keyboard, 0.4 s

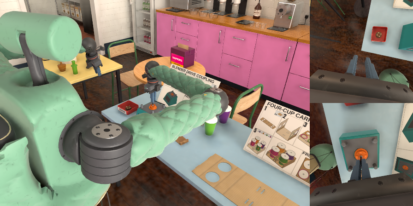R -19 762 1312, 0 100 0, 62 0 78, 4. L -365 634 1444, 8 95 31, 63 20 -75, 24. Base. Camera 946, -1 51 86, 100 1 0

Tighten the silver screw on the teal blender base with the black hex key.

R> d1 w4 q47 x4
